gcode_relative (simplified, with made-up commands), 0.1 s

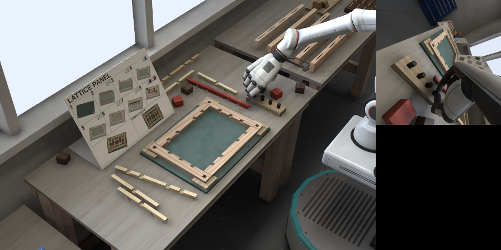R 556 147 21, 42 -1 -91, 2 100 0, 0, tips 24 49 154, 26 78 157, 9 61 93, -14 58 83, -30 58 76. Base. Camera -255 1600 1318, 47 -58 -67, -78 -62 0

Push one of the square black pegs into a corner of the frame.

G91 G1 X0.7 Y0.6 Z7.0
M100 (middle) 0.0 1.2 -1.5
M100 (ring) -0.9 0.6 -1.5
M100 (little) -0.6 1.1 -2.9
